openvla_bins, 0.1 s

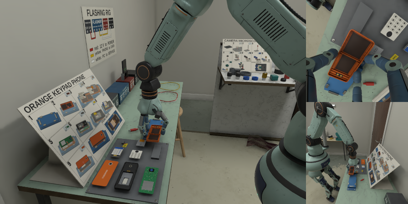R -11 116 813, 1 91 41, -98 -6 17, 51, tips 0 -51 147, 22 13 147, -21 13 147. Base. Camera 496, -1 -91 -41

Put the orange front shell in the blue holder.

128 120 144 129 126 127 87 128 128 128 128 128 128 128 128 128 128 128 128
